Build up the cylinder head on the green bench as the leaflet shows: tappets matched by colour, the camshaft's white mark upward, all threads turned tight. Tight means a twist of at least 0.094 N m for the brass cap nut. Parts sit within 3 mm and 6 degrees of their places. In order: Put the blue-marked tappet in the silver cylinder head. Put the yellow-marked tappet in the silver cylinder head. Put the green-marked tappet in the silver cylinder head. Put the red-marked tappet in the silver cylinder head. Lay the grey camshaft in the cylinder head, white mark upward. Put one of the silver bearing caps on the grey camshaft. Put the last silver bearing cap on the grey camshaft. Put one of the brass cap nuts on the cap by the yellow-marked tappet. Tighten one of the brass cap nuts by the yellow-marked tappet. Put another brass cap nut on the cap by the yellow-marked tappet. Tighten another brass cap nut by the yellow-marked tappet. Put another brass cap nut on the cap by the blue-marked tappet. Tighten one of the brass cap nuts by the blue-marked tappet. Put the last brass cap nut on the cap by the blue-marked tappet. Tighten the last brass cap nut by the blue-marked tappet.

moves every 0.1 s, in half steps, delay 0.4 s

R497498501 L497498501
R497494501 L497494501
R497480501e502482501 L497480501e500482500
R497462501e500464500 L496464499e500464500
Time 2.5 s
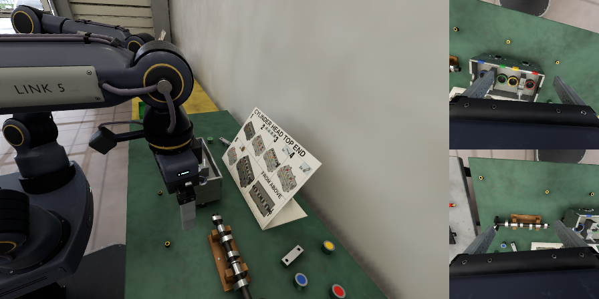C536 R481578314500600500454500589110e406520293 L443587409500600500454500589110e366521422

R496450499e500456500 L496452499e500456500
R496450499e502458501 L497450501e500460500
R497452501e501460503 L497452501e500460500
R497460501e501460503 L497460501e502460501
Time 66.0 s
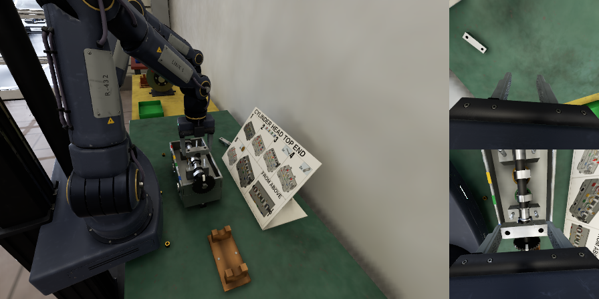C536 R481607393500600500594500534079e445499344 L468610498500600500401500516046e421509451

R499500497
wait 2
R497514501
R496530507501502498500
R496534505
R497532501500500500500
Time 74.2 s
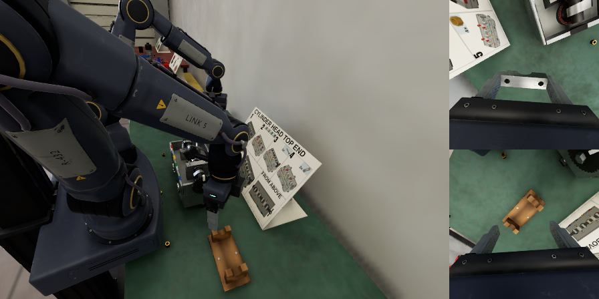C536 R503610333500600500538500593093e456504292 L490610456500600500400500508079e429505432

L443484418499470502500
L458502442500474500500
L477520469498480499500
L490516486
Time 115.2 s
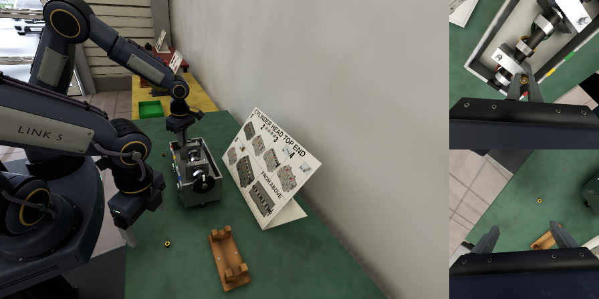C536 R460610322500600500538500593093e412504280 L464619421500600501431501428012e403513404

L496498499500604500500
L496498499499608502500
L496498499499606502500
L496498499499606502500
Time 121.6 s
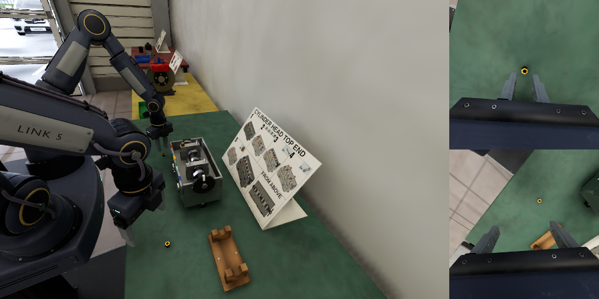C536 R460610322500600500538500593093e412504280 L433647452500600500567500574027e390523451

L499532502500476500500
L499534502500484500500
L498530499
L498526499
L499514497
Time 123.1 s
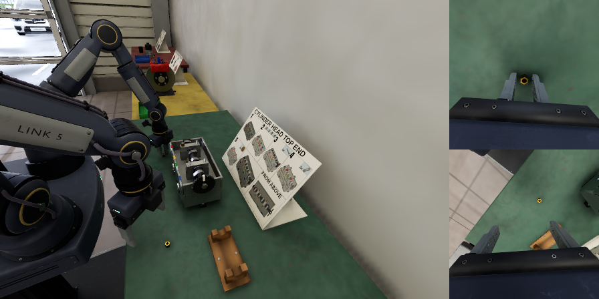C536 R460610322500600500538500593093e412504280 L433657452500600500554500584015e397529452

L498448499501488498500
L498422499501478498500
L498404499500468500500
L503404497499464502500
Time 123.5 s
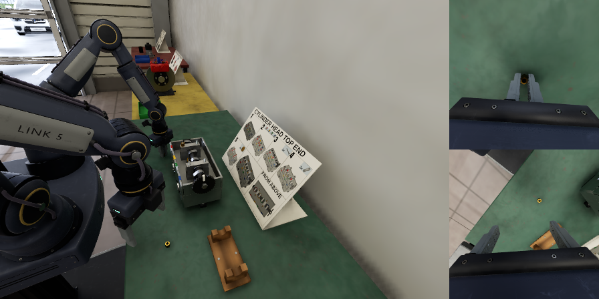C536 R460610322500600500538500593093e412504280 L433655452500600500552500585012e396527451

L508406494499462502500
L516416490500464500500
L523424487500464500500
L530432480500462500500
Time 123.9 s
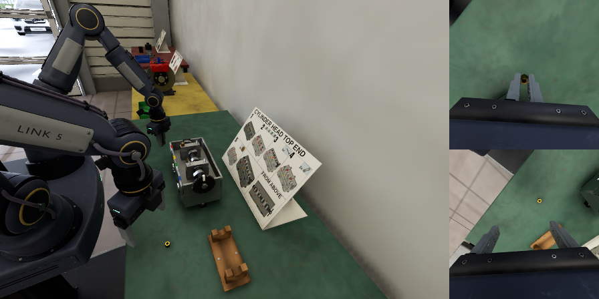C536 R460610322500600500538500593093e412504280 L433636452501600500532500595012e385516446

L537440477500462500500
L547448471500464500500
L555456468500464500500
L561468463500464500500
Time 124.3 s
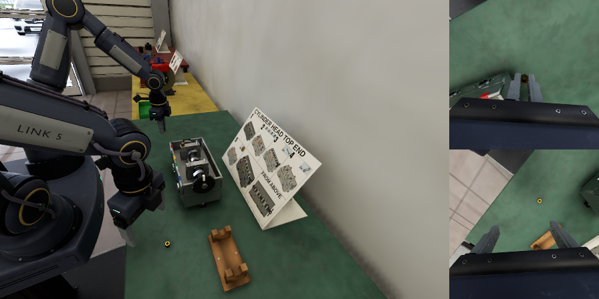C536 R460610322500600500538500593093e412504280 L438619449500600500504500600012e379510439

L569474458500462500500e548512482
L576482454500464500500
L583488452500464500500
L587492449501464498500
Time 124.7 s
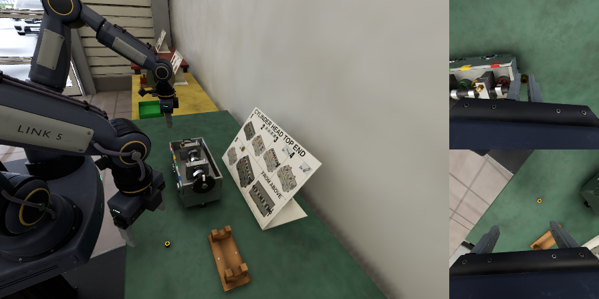C536 R460610322500600500538500593093e412504280 L451609442500600500476500597012e384509434

L580498451499464497500
L556512464499468497500
L530526480501470498500
L511520493501448498500
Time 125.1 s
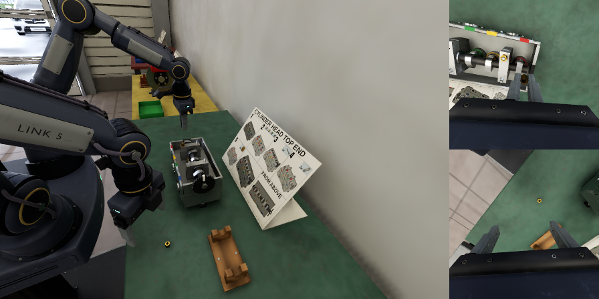C536 R460610322500600500538500593093e412504281 L469606431499600500450499587012e398514428

L503506499500424500500
L497500501500412500500
L497498501501410498500
L497498501501410498500
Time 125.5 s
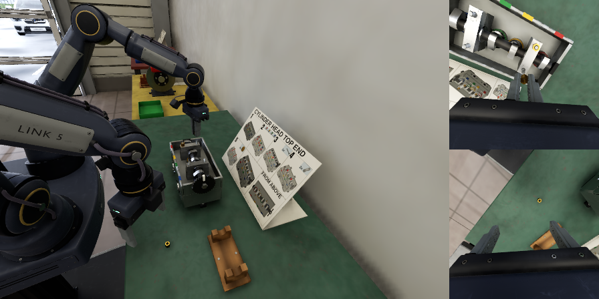C536 R460610322500600500538500593093e412504281 L478610426500600500426500567012e406518422

L496498501500414500500
L496498501500448500500
L497498501500482500500
L497500501
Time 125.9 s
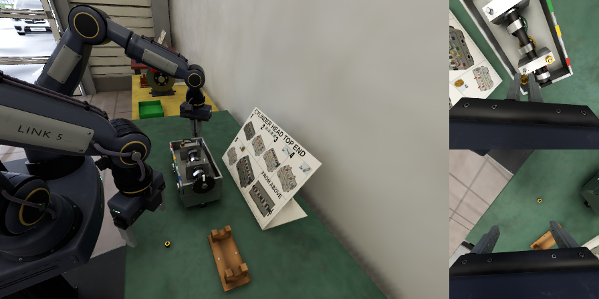C536 R460610322500600500538500593093e412504281 L478610426500600500400500505012e407518417

hold
hold
hold
hold
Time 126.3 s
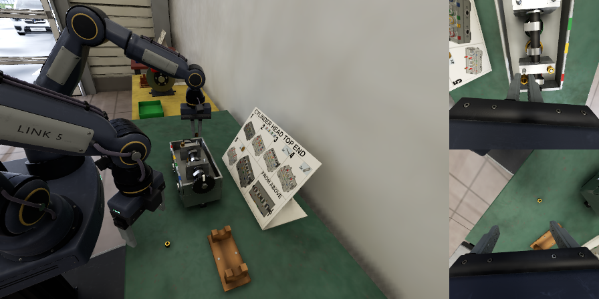C536 R460610322500600500538500593093e412504281 L478610426500600500402500482012e408518415

L495498503
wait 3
L498516499
L497532501
L499532502
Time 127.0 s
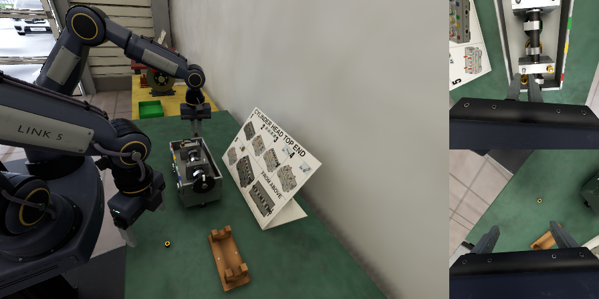C536 R460610322500600500538500593093e412504281 L477610426500600500402500482012e407517415

L499522502
L498518499
L496516499500508500500
L497508501500542500500
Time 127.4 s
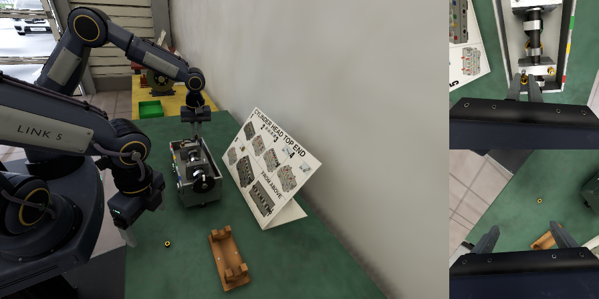C536 R460610322500600500538500593093e412504281 L477615426500600500402500482012e410519415

L497506501500582500500
L497506501500600500500
L497506501500602500500
L497506501500604500500
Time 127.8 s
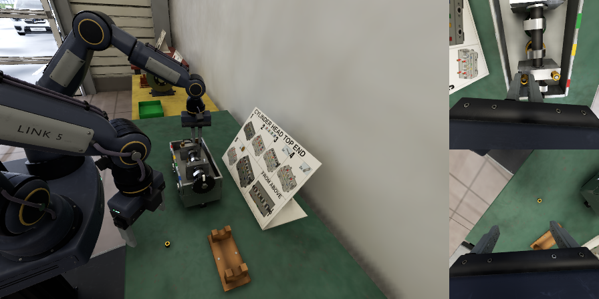C536 R460610322500600500538500593093e412504281 L478618426500600500401500488012e410520416

L497506501499604502500
L497506501499600502500
L498506499500602500500
L498504499500604500500
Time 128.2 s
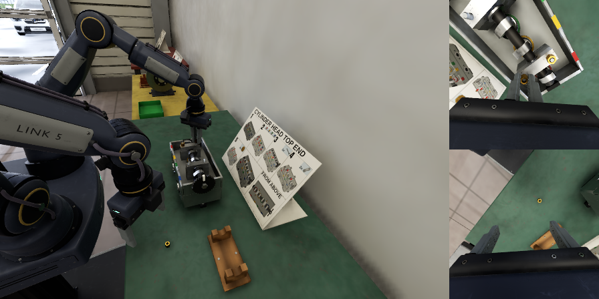C536 R460610322500600500538500593093e412504281 L478618426501600500419500558012e409521423

L498504499500602500500
L498504499500602500500
L498504499500602500500
L496504499500602500500
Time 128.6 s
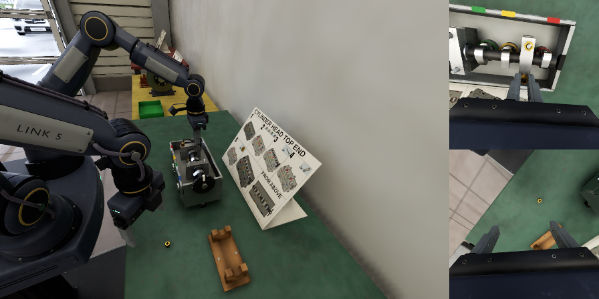C536 R460610322500600500538500593093e412504281 L478618426500600500483500598012e408523429

L496504499500602500500
L496504499500604500500
L496504499500602500500
L496504499500602500500
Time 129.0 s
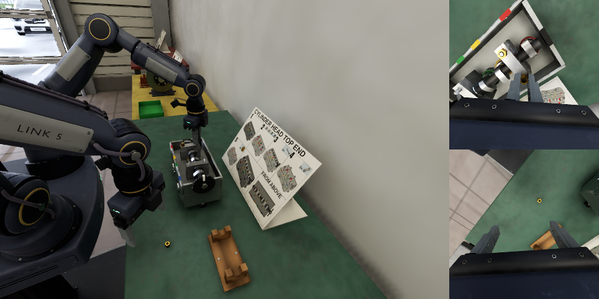C536 R460610322500600500538500593093e412504281 L478618426500600500556500583012e408525435

L496504499500602500500
L496504499500602500500
L496504499500602500500
L496504501500602500500
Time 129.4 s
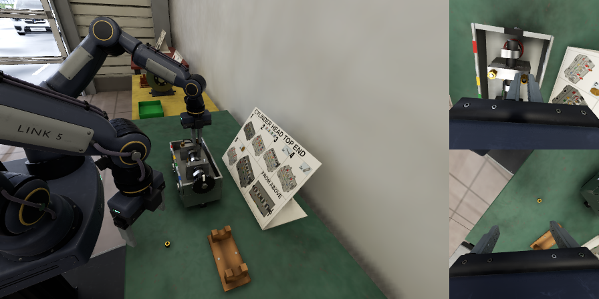C536 R460610322500600500538500593093e412504281 L478618426500600500598500520012e407528441

L496504501500602500500
L496504501500604500500e500526525
L496504501500596500500
L496504501500558500500
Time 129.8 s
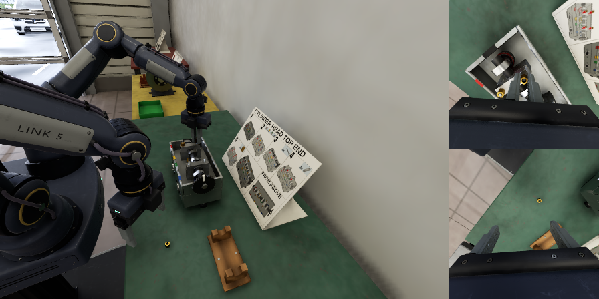C536 R460610322500600500538500593093e412504281 L477618426500600500584500446012e407532445

L497504501500520500500
hold
hold
L496504501500500500510
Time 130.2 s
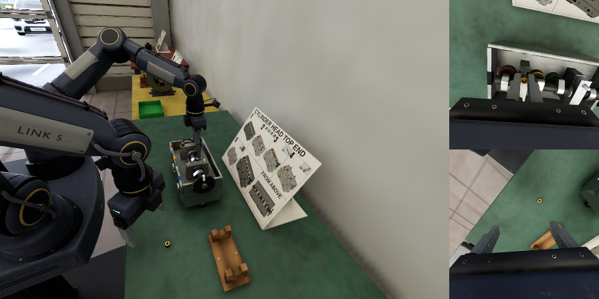C536 R460610322500600500538500593093e412504280 L477618426500600500529500404012e406535449

L496504501500500500509
hold
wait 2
L498498499
L498496499500494500500
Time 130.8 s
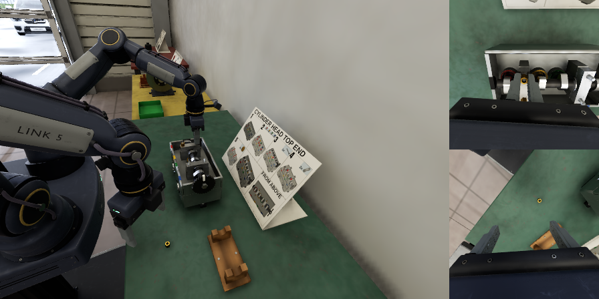C536 R460610322500600500538500593093e412504280 L477618426500600500525500403012e406535449

L498498499500456500500
L498498499500416500500
L498498499500398500500
L498498499500396500500
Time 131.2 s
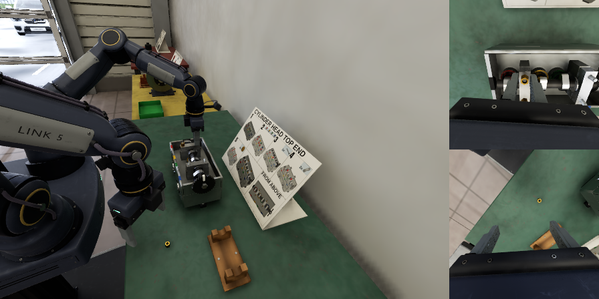C536 R460610322500600500538500593093e412504280 L477619426500600500526500403021e406536449

L497498501500394500500
L497498501500396500500
L498498499500394500500
L498500499500394500500
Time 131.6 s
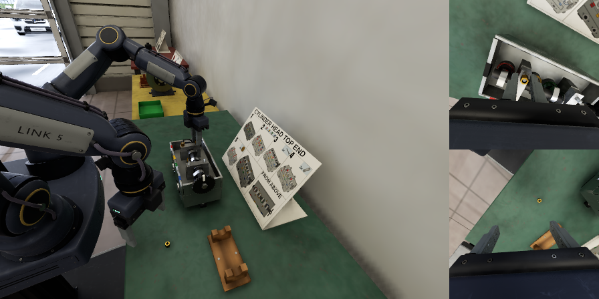C536 R460610322500600500538500593093e412504280 L477619426500600500578500437021e407532445

L498500499500396500500
L498498499500396500500e502488482
L497498501500394500500
L497500501500394500500
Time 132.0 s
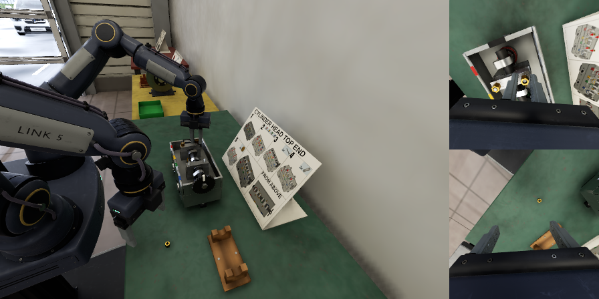C536 R460610322500600500538500593093e412504280 L477619426500600500599500512021e407528440

L498498499500396500500
L498498499500394500500
L498498499500394500500
L497498501500396500500
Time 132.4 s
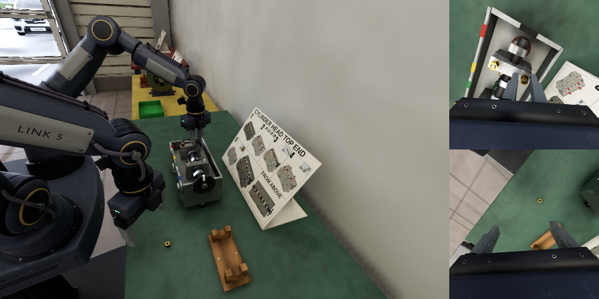C536 R460610322500600500538500593093e412504280 L477619426500600500560500580021e408525435

L497498501500394500500
L498498499500394500500
L498500499500394500500
L497500501500396500500
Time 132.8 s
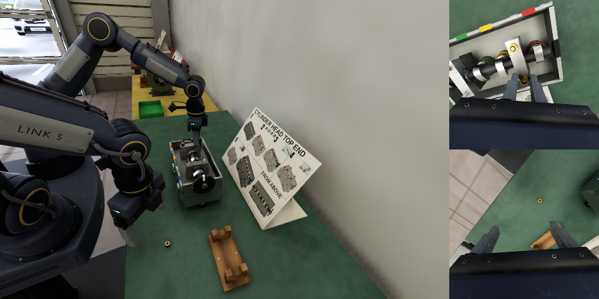C536 R460610322500600500538500593093e412504280 L477619426500600500484500599021e408523428

L497498501500396500500
L496498499500394500500
L496500499500394500500
L497500501500396500500
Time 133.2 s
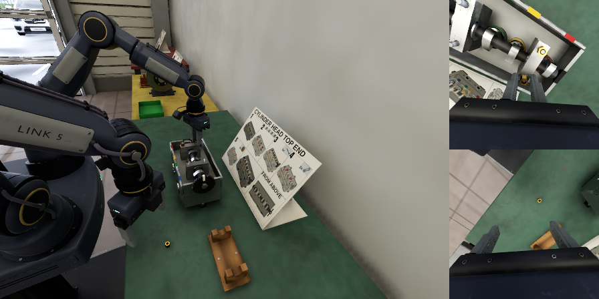C536 R460610322500600500538500593093e412504280 L478619426500600500418500557021e410521421

L497498501500394500500
L498498499500400500500
L498498499500440500500
L497498501
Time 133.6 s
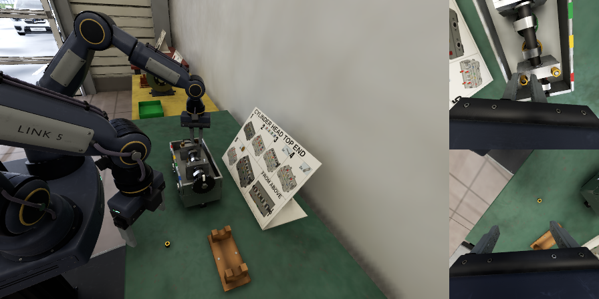C536 R460610322500600500538500593093e412504280 L477619426500600500402500481021e411521414

L497498501501498498500
L497500501501500498479
hold
hold
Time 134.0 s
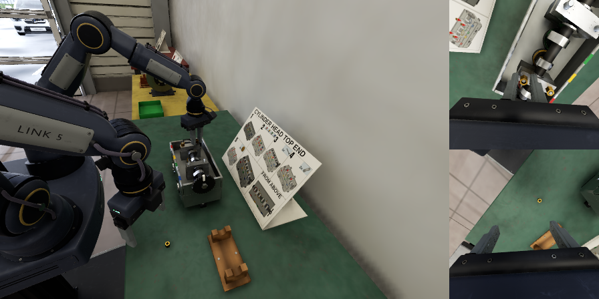C536 R460610322500600500538500593093e412504280 L478619426500600500429500430021e412521409

hold
hold
hold
L498498499500508500500
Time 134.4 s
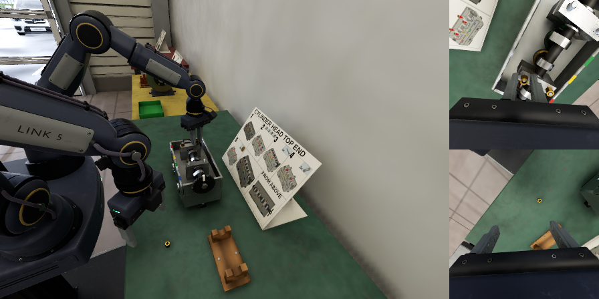C536 R460610322500600500538500593093e412504280 L478619426501600500429500430021e412521409

L498498499500546500500
L498498499500584500500
L498498499500602500500
L496498499500604500500
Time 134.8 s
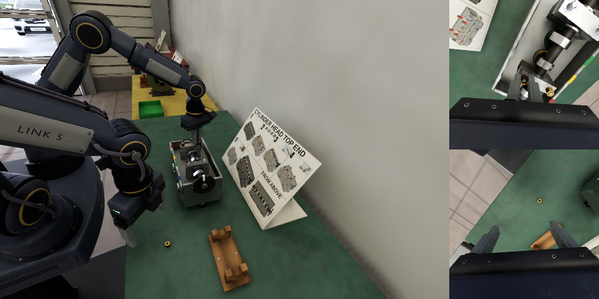C536 R460610322500600500538500593093e412504280 L478619426501600500428500430012e412521410

L496498499500604500500
L496498499500606500500
L496498499500606500500
L496498499500608500500
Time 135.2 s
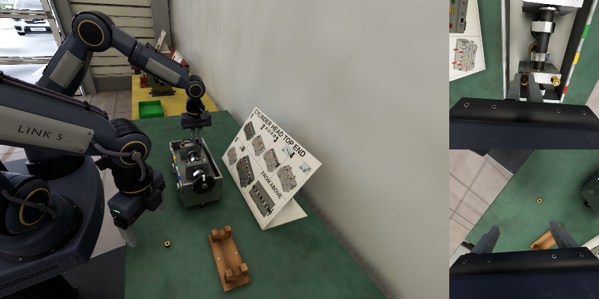C536 R460610322500600500538500593093e412504280 L478619426500600500401500486012e410520416

L496498499500606500500
L496498499500606500500
L496498499500608500500
L496498501500604500500
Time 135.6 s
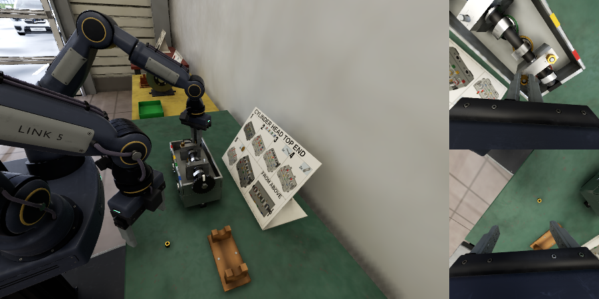C536 R460610322500600500538500593093e412504280 L478619426500600500421500562012e409521423

L496496501500606500500
L496496501502606501500
L496496501502604501500
L496496501500606500500e499518534
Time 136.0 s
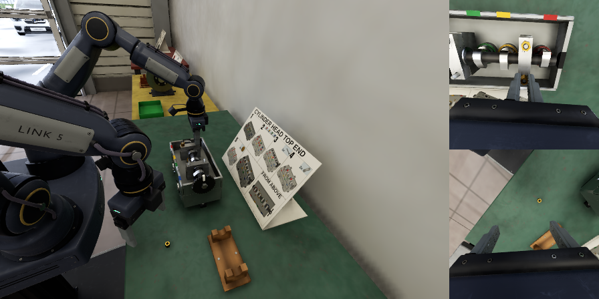C536 R460610322500600500538500593093e412504280 L478619426501600500490500599012e408523430

L496496501500606500500
L496496501500606500500
L496496501502606501500
L497496501502604501500
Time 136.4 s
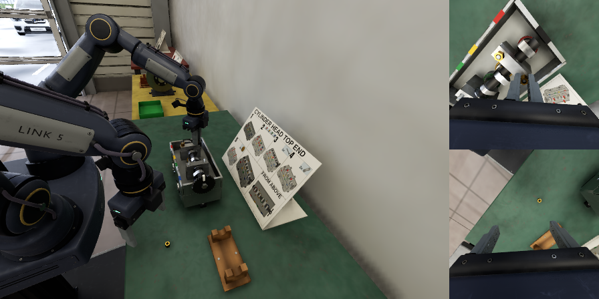C536 R460610322500600500538500593093e412504280 L478619426500600500565500576012e407526437

L497496501500606500500
L497496501500606500500
L497496501500606500500
L497496501500606500500
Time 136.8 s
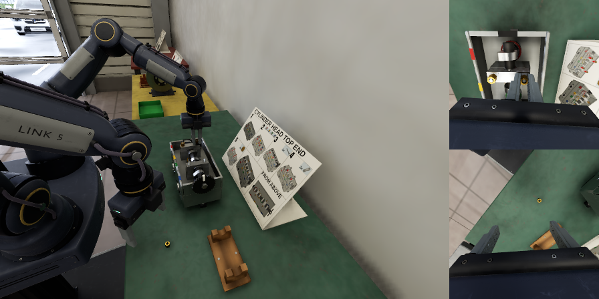C536 R460610322500600500538500593093e412504280 L478619426500600500600500506012e407530442

L497496501500606500500
L497496501500596500500
L497496501500560500500
L497496501500522500500
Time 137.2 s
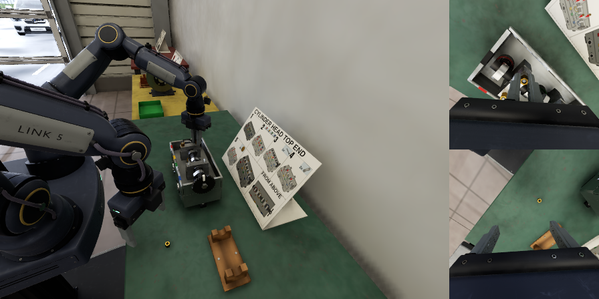C536 R460610322500600500538500593093e412504280 L477619426500600500573500432012e407533447

hold
hold
L498496499500498500510
L498496499500498500509
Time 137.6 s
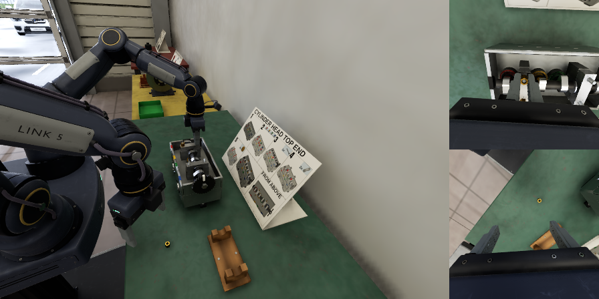C536 R460610322500600500538500593093e412504280 L477619426500600500525500403012e407536449

hold
hold
L498500499500492500500
L498500499500456500500
L496498499500416500500e499490489
